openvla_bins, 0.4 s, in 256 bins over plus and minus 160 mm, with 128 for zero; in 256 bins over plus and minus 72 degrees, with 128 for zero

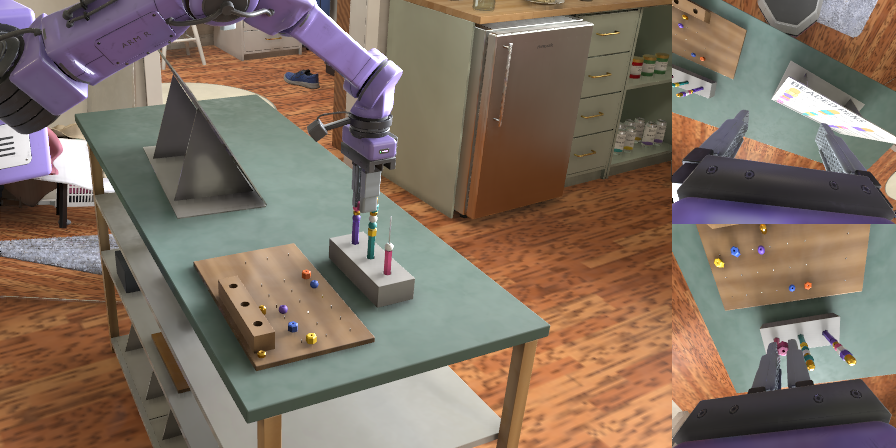R 48 -37 1293, -4 89 45, -46 -42 78, 14. L -232 -388 1466, -3 89 45, -63 -37 68, 94. Base. Camera 721, 4 -89 -45

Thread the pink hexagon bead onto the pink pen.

152 127 126 128 129 129 29 128 128 128 128 128 128 255 128 128 128
